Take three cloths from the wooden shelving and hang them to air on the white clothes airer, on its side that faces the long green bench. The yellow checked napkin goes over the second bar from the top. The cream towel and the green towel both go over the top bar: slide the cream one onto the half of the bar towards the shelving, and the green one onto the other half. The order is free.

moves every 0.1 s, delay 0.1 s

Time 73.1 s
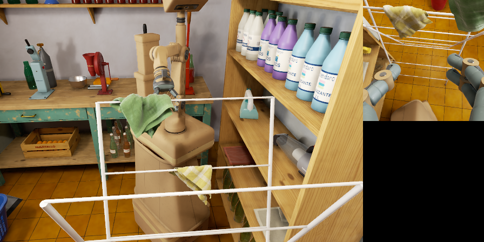C529 R490603450517568429403498475050t500467623i510532623m490532623e498575538

R541509511504486500500
R541509511503487500500
R540508511503487500500
R539508511503487500500
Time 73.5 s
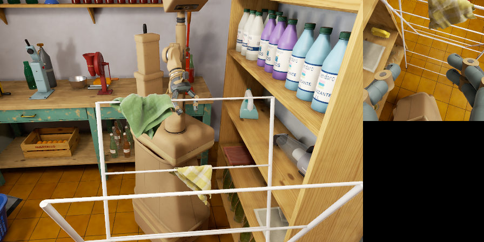C529 R508606456529573438410499456050t500467623i510532623m490532623e493576543

R538508513503487500500
R537508514502487500500
R537508515502487499500
R537508516501487499500
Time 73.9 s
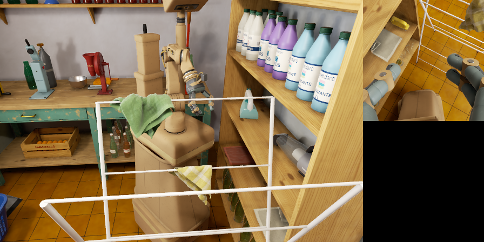C529 R527610463540575448421499438050t500467623i510532623m490532623e485576541

R536508518501487499500
R535508521501487499500
R534508523500487498500
R533508524499487498500
